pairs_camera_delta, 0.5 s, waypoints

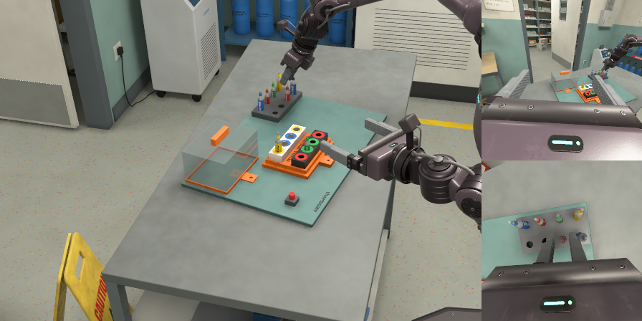R 139 -248 2002, -31 61 73, 55 -51 66, 25. L 206 -47 1259, -62 -37 69, 78 -38 50, 110. Base. Camera 1087, -5 -81 -59

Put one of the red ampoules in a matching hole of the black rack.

R: position x=+5 y=+40 z=+27 | L: position x=+0 y=+0 z=+0 | base forward=+0 left=+0 turn_left=+0.0
